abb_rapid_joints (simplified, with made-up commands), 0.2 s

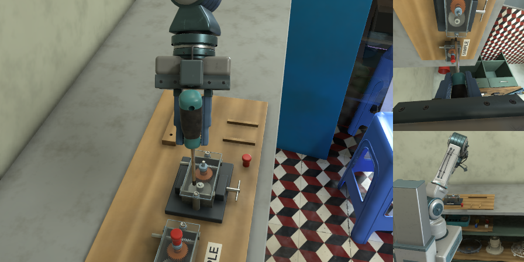R joints 26 38 36 88 17 69 -107, 580 110 1011, -18 59 -79, -96 -27 2, 26. Torso joints 491. Camera 414 541 1438, 26 -70 -67, -94 -34 -1
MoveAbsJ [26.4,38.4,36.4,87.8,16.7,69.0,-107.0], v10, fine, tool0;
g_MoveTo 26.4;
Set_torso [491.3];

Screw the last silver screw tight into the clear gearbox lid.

MoveAbsJ [20.1,36.6,33.1,85.8,10.7,67.5,-100.7], v150, fine, tool0;
g_MoveTo 0.0;
